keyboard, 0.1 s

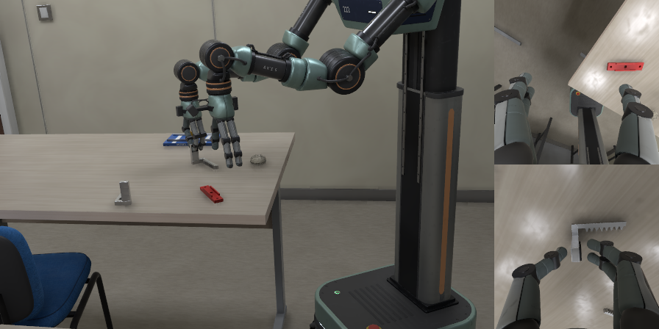R -204 550 1776, 1 100 0, 52 0 -85, 30, tips 0 -23 146, 12 24 147, -12 24 147. L -83 441 1344, 0 100 0, -35 0 94, 126, tips 0 75 145, 12 -74 147, -12 -74 147. Base. Camera 1366, -2 33 94, 100 6 0

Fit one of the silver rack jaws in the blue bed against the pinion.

R> x7 index 0 -3 0 middle 0 -2 -1
